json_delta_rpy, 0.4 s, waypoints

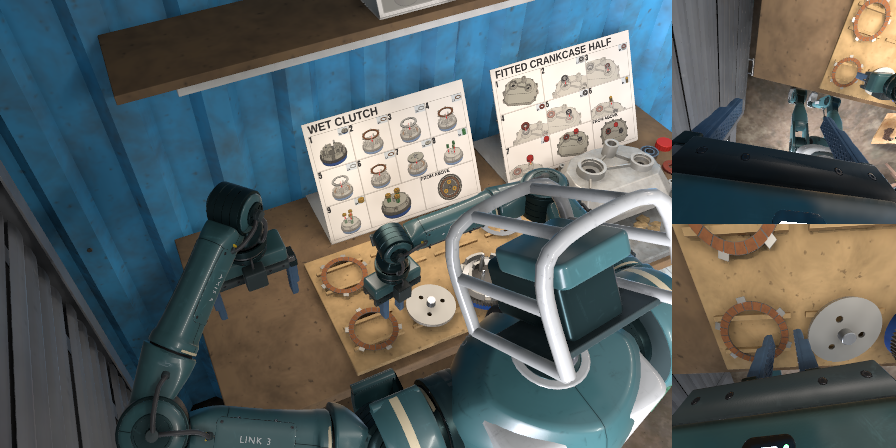R 403 44 59, 0 0 -100, 17 -99 0, 27. L 336 319 338, 0 -1 -100, 0 -100 1, 110. Base. Camera -271 389 1126, 65 -23 -73, -39 -92 -6

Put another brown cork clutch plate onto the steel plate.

{"right": {"position": {"x": 0.2, "y": 0.0, "z": -30.5}, "rotation": {"roll": 0.3, "pitch": -0.5, "yaw": -0.5}}}
